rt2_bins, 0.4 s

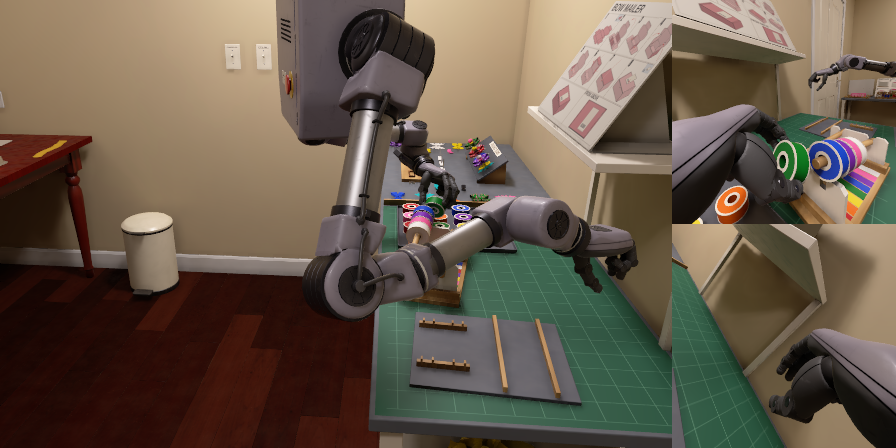R 410 -310 217, 42 0 -91, 88 25 41, 30, tips 15 24 124, 22 69 125, 5 69 126, -11 40 66, -27 38 59. L 349 299 140, -28 -63 -73, -61 70 -38, 52, tips 15 -13 124, 23 -80 125, 5 -80 125, -12 -43 55, -28 -40 51. Base. Camera -234 -1056 670, 20 90 -38, 98 -22 0

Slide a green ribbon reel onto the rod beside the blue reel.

0 128 128 128 128 128 128 177 128 128 128 128 128 128 128 128 128 128 128 128 128 128 128 117 141 129 112 170 156 156 128 128 128 128 128 128 128 128 128 128 128 128 128 128 128 128 128 128
